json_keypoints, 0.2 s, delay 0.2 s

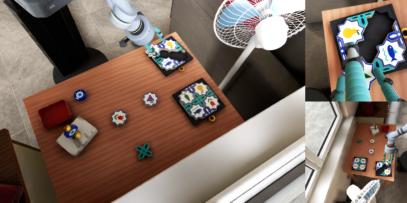R 569 187 72, 12 47 -88, 95 21 24, 69. Base. Camera 944 -285 836, -24 31 -92, 75 66 2
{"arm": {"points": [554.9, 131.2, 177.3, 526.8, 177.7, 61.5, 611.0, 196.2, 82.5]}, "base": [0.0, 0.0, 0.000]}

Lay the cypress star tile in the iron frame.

{"arm": {"points": [582.3, 148.6, 166.0, 543.3, 184.7, 51.4, 606.4, 228.4, 71.0]}, "base": [-0.2, 0.1, 0.000]}
